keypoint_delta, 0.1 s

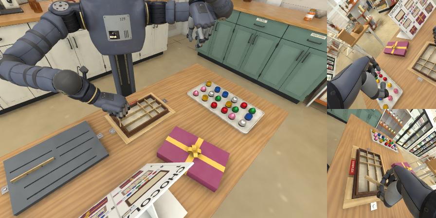R -152 465 406, 8 100 4, 98 -8 19, 0, tips 18 38 106, 19 53 107, 7 44 67, -10 41 60, -21 41 54. L 128 251 588, 0 100 0, -33 0 94, 22, tips 16 -21 106, 17 -73 108, 6 -44 74, -10 -40 66, -22 -39 60. Base. Camera 515, 3 72 69, 100 -4 0

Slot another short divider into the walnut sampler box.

R521500517504501501502500507t500502499i500498499m500500500r500500500l501500500 L500500500499500504501500496t500500500i499500500m501500500r500500500l500500500 B500500500
